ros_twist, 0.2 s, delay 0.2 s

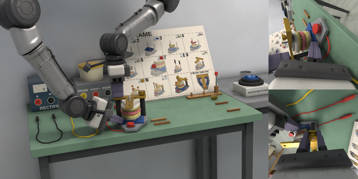R 24 30 953, 0 0 -100, 98 -20 0, 23. L -49 56 882, 18 -86 -48, -11 46 -88, 0. Base. Camera -1326 369 1337, 93 -27 -26, -30 -95 -6

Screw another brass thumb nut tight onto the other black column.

right_twist: {linear: {x: 0.000, y: 0.000, z: 0.000}, angular: {x: 0.00, y: 0.00, z: -1.96}}
right_gripper: {position: 0.014}
left_twist: {linear: {x: 0.000, y: 0.000, z: 0.000}, angular: {x: 0.00, y: 0.00, z: 0.00}}
left_gripper: {position: 0.000}
cmd_vel: {linear: {x: 0.000, y: 0.000}, angular: {z: 0.00}}
